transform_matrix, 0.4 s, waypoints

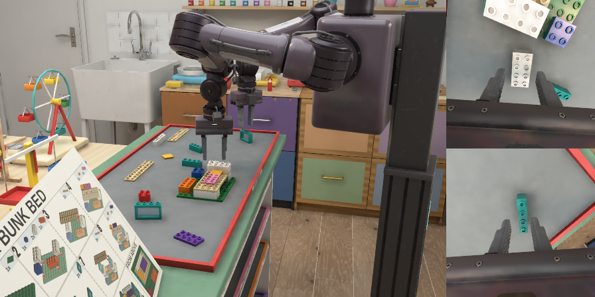R 483 -292 79, 1 0 -100, -54 -84 -1, 29. L 448 24 57, 0 0 -100, 87 48 0, 47. Base. Camera -184 1219 530, 43 -85 -32, -89 -45 0
right matrix: 0.841 -0.541 0.007 0.483 -0.541 -0.841 0.003 -0.292 0.005 -0.006 -1.000 0.079; gripper: 0.029
left matrix: -0.484 0.875 0.002 0.448 0.875 0.484 -0.001 0.024 -0.001 0.001 -1.000 0.057; gripper: 0.047
base: 0.000 0.000 0.000

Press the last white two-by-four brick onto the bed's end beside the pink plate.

right matrix: 0.841 -0.541 0.007 0.484 -0.541 -0.841 0.003 -0.292 0.004 -0.006 -1.000 0.079
left matrix: -0.484 0.875 0.003 0.449 0.875 0.484 -0.003 0.022 -0.003 0.001 -1.000 0.032
